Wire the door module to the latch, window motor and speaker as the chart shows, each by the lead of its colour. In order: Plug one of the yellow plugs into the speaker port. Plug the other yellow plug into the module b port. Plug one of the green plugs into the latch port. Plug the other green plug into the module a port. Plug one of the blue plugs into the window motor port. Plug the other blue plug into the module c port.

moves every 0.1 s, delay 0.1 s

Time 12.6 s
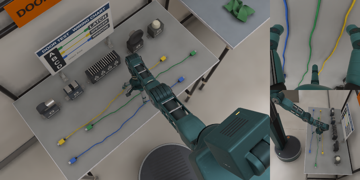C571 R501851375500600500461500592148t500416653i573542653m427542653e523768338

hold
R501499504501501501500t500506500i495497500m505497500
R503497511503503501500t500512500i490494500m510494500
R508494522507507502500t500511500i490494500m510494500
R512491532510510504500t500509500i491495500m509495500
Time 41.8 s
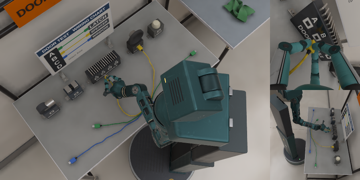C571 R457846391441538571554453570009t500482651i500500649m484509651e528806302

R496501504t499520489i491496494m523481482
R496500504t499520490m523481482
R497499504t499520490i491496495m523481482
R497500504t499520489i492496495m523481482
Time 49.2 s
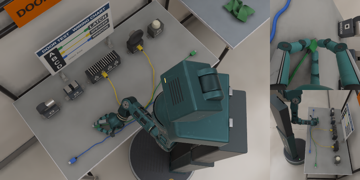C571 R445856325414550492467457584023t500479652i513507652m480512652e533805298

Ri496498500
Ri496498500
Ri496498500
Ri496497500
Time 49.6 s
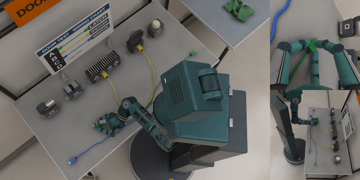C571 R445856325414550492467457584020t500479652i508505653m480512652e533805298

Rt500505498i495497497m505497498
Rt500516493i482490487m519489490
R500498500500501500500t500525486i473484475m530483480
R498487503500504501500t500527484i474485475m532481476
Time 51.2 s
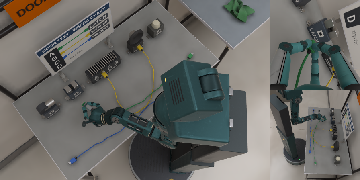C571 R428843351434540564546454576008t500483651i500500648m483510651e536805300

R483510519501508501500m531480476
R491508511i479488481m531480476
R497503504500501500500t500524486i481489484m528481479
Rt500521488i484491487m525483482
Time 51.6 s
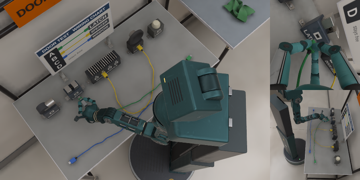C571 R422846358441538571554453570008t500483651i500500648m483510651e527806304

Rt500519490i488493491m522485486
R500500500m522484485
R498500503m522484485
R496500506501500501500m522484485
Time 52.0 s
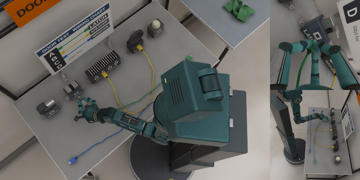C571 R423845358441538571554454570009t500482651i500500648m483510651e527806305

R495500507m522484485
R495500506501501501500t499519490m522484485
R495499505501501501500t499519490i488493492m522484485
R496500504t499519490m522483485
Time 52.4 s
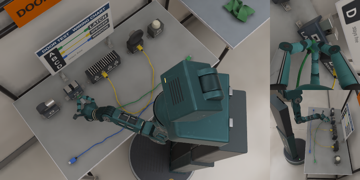C571 R421845361441537572556454569009t500482651i500500649m483510651e525806305

R497500504m522483485
R497500504t499519489m522483484
R496500504t499519489m522483484
R496500504i489494492m522483485
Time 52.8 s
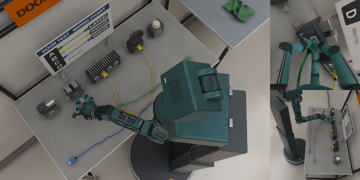C571 R419845362441536572556453569009t500482651i500500649m483510651e523806306

R497500504t499521488i487493490m523482483
Rt499523487i485491488m526480480
Rt499526485i482489485m529479477
Rt499527483i481489483m530478475
R497500503t499527483m530478475
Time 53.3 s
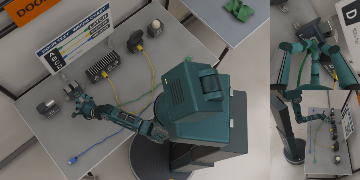C571 R419845363441536572556453569008t500483651i500500649m483510651e522806307

R495501505t499527483i481489484m530478475
R493502508t499527483m530478475
R492502509t499527483i482489485m530478475
R491502511t499527483m530478475
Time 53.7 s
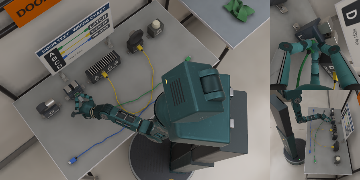C571 R418845363441536572556453569008t500483651i500500648m483510651e521806307

R491503511t499527483m530478474
Rt499527483m530477475
R496502505500500500500t500525485i476486476m531482478
R499501502
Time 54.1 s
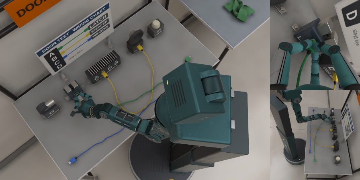C571 R417845364441536572556453569008t500483651i500500648m483510650e519805308

R501500499
R502500498
R502500498
R502500498t500520489i482489483m525485483
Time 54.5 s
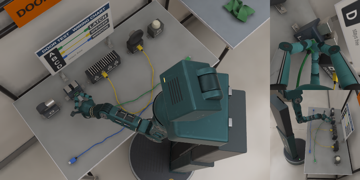C571 R417845364441536572556453569009t500483651i499500648m483510651e521806307

hold
Rt500523487i479488480m528484480
Rt500519490i482490485m523486485
R501500499t500507497i494496495m509495496
R500500500t500499500i501500500m499500500
Rt500499500i501501500
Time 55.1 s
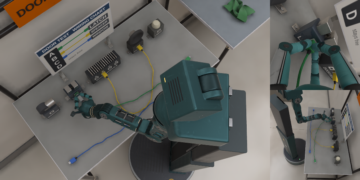C571 R417845364441536572556453569010t500482652i500500648m482510651e521806307

R501499499t500498500i502501500m499501500
R506493494i502501500m499501500
R512487488t500495500i507504501m495503500
R518481485t500488500i519511503m488507500
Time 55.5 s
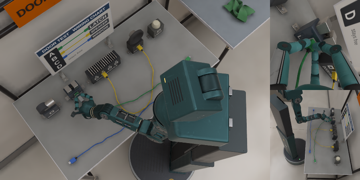C571 R419844362441536572555453569014t500479652i502501648m480512652e522806307

R522478488t500483501i527515504m485509501
R531480498500503500500i524514503
R539485509499507500500t500494500m495503500
R546493521498510500500m501500500
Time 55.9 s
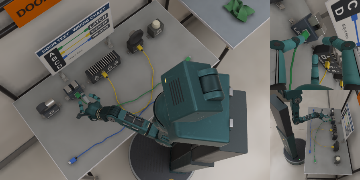C571 R430835359443537573557454568056t500463653i527516652m466520652e532806302

R550499529498513500500i503502500
R552503532499515500500
R552503531499515500500
R553503530499516499500
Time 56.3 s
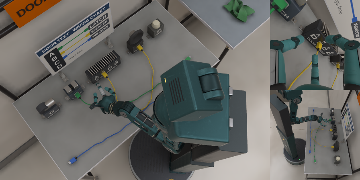C571 R452835371457539581569456558058t500463652i532518652m467519652e540804295

R554504530498517499500
R555504529498518500500
R555503527499518500500
R556503526499519500500
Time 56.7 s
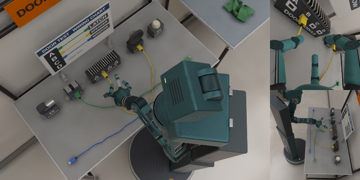C571 R475836382477542588580457541058t500463652i532519652m468519652e541803286

R557504525498519499500
R557504524498519499500
R557504524498520500500
R557504525498520500500
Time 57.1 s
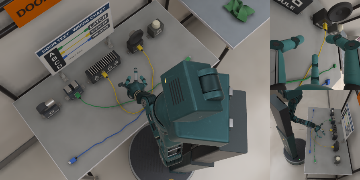C571 R499838392500544590588458521058t500463652i532519652m468519652e535802281

R557503525498520499500
R558503525499520499500
R557503525499520500500
R557505525498519500500
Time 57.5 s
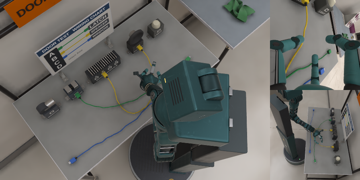C571 R524839401525546585591458496058t500463652i532519652m468519652e528803284

R555505525498518499500
R553507524498518499500
R550509523498517500500
R546513522498516500500
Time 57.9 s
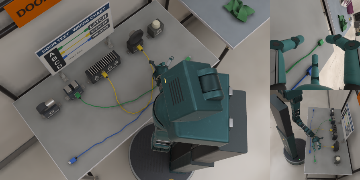C571 R547842410545549575587458475058t500463652i532519652m468519652e526805296

R542514520499514500500
R534514516499512500500
R526511511499509499500
R514506506
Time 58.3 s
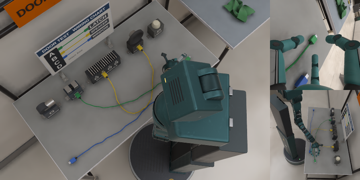C571 R564847417558550564581457460058t500463652i532519652m468519652e528806308

R505502502500502500500
hold
hold
hold
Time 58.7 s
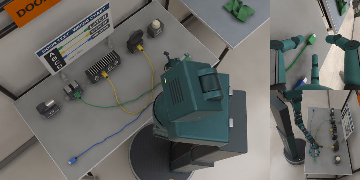C571 R567848418560550562580457458058t500463652i532519652m468519652e529806311

hold
R506502505500499500500t500504500i496498500m504498500
R512505510500498500500
R515510513500497500500t500504500i496498500m504498500
R514514512t500504500i496498500m504498500
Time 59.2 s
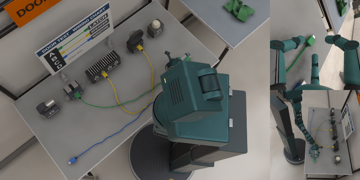C571 R569849420559550563580457459053t500466652i530517652m470517652e530805313

R510515509500498500500t500504500i496498500m504498500
R506513505t500504500i496498500m504498500
R502508502t500504500i496498500m504498500
Rt500504500i496498500m504498500
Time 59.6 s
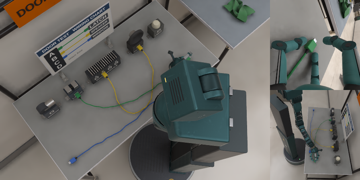C571 R573855424558550565581457461043t500470652i526515652m474515652e532804319

Rt500504500i496498500m504498500
R500501500t500504500i496498500m504498500
Rt500504500i496498500m504498500
R500500500t500504500i496498500m504498500
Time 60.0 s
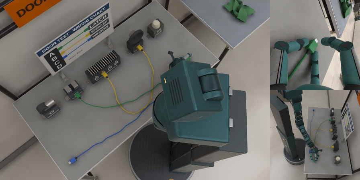C571 R574856424557550565581457461033t500475652i521512652m479512652e532804319

Rt500504500i496497500m504498500
Rt500504500i496497500m504498500
Rt500499500i496497500m499500500
Ri495497500
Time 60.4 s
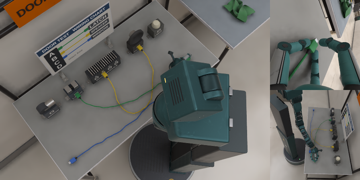C571 R574856424557550565581457461024t500479652i517510653m482511653e532804319

Ri495497500
Ri495497500
Ri495497500m501500500
Ri495497500
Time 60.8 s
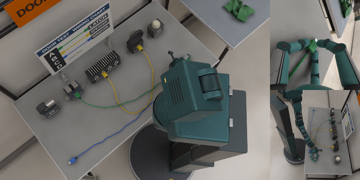C571 R574856424557550565581457461022t500478652i511506653m481511653e532804319

Ri495497500
Ri499499499
Rt500511496i487492491m515492493
Rt500522490i476486480m527484483
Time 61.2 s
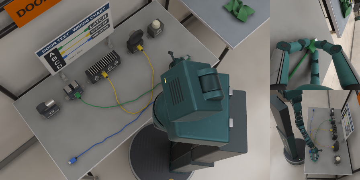C571 R574856424557550565581457461018t500478652i506504653m481511653e532804319

Rt500528484i471483472m533481474
Ri474485476m532481475
Ri476486477
R499501499499500500500i476486478
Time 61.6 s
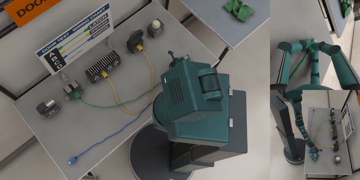C571 R574856424558550565581457461009t500481651i500500648m484509651e532804319

R499500499
R494490497500498500500
R488479495500496500500t500523487i479488482m529482479
R479471491501493500500t500518491i486492489m523486485
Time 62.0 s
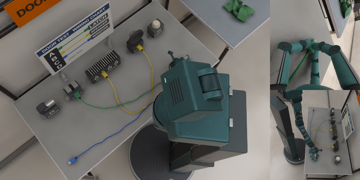C571 R573854423557550565582457462008t500481651i500500648m484509651e532805318

R470471486501490500500t500519490i484491487m525485483
R459480481501485500500t500522488i481489484m528483480
R450490478502482500500t500525486i478488481m530481477
R444497476502480500500t500526485i477487480m532480475
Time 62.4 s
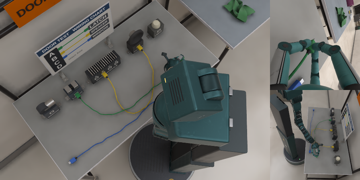C571 R560844418547549573586457474009t500481651i500500649m484509651e528806309

R443499475502479500500m531480475
R443499475502479500500m531480475
R443499475502479500500i478487480m531480475
R443499476503479500500m531480475
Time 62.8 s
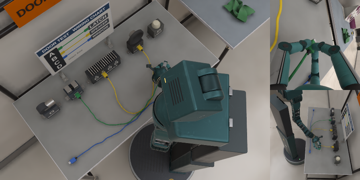C571 R536842409524547585590457499008t500481651i500500649m484509651e525805295

R443500476503479500500t500526484m531480475
R443500476502479500500m531480474
R443500476502479501500m531479474
R443500476502479501500m531479475
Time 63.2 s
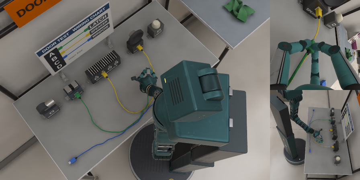C571 R511842399498544590587456524008t500481651i500500649m484509651e527804286

R443500476502479500500i478488481m531479475
R443500476502479500500m531479475
R443500477502479501500m531479475
R443499477502479501500t499526484m531479474
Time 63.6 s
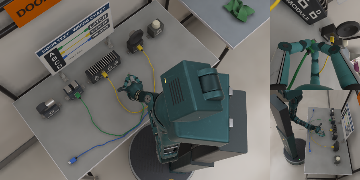C571 R486842389472542586576455547008t500481651i500500649m484509651e532803284

R443500478502479500500t499526484m531479474
R445503483502481500500t499526484m531478474
R449505489501484501500t499526484m531478474
R462508499501489501500t499526484m531478474
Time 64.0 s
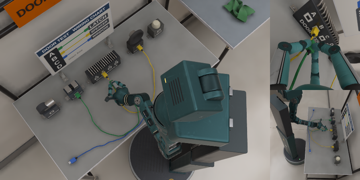C571 R462842380448539576561454565008t500481651i500500649m484509651e535804291

R475510508500494500500t499526484i479488482m531478474
R488507509t499526484m531478474
R496503504t499521488i485492488m525481480
Rt499519490i488494492m522482484
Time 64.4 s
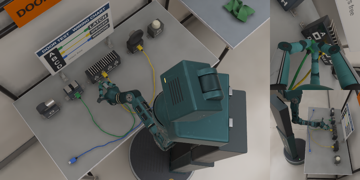C571 R450845382441538571554453570008t500481651i500500649m484509651e531806299

Rt499519490m522482484
Rt499519490m522482483
R498499503t499519490m522482483
R496499505500501501500t499519490m522482483
